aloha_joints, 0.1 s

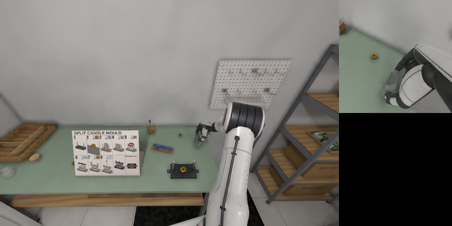R joints 35 44 93 56 37 -84, 672 -253 85, 4 30 -95, 99 -14 0, 40, tips 21 23 176, 22 109 178, 9 61 101, -14 57 90, -30 56 81. Torso joints 573. Base. Head -13 37. Camera 8 135 856, 79 -19 -59, -23 -97 0
[0.607, 0.761, 1.626, 0.975, 0.649, -1.470, 0.29, 0.021, 0.023, 0.176, 0.022, 0.109, 0.178, 0.009, 0.061, 0.101, -0.014, 0.057, 0.090, -0.030, 0.056, 0.081, 0.573, 0.000, 0.000, 0.000, -0.234, 0.641]

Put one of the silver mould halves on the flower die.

[0.607, 0.731, 1.631, 0.931, 0.678, -1.453, 0.18, 0.023, 0.049, 0.171, 0.024, 0.083, 0.173, 0.009, 0.061, 0.096, -0.014, 0.057, 0.086, -0.029, 0.057, 0.077, 0.573, 0.000, 0.000, 0.000, -0.234, 0.641]
